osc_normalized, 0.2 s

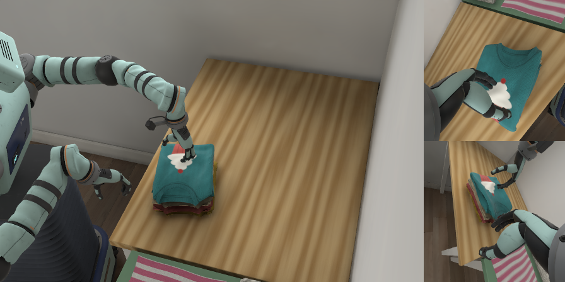R 464 -185 156, -10 -4 -99, 91 40 -11, 49, tips 13 9 104, 18 70 105, 4 70 105. L 617 -17 143, -48 22 -85, -76 37 53, 60, tips 13 -3 105, 18 -75 105, 3 -76 105. Base. Camera 861 -998 1211, -9 69 -72, 100 6 -7

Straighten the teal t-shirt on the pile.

[-0.013, 0.000, 0.007, 0.000, 0.000, 0.000, -0.21, 0.000, 0.000, 0.000, 0.000, 0.000, 0.000, 0.000, 0.000, 0.000, -0.010, -0.001, 0.009, 0.000, 0.000, 0.000, -0.49, 0.000, 0.000, 0.000, 0.000, 0.000, 0.000, 0.000, 0.000, 0.000, 0.002, 0.000, 0.000]
